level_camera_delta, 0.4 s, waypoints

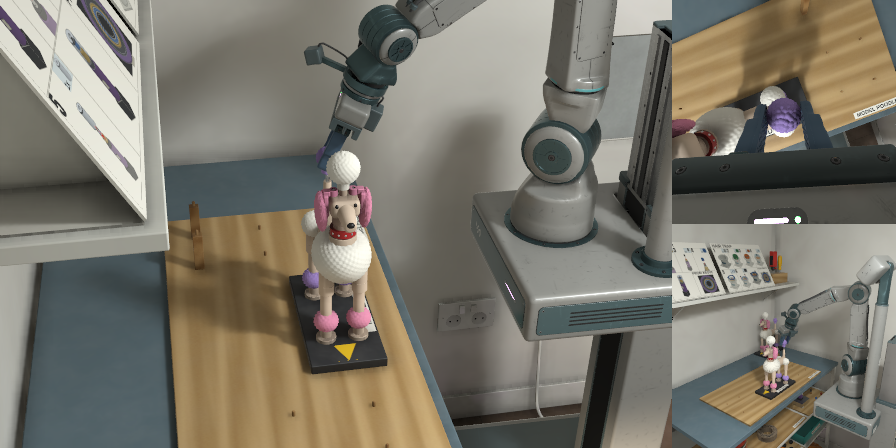R -11 753 1418, -40 92 5, 12 0 99, 33. Camera 1037, 0 53 85, 100 0 0

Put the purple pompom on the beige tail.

R500508500500501500491
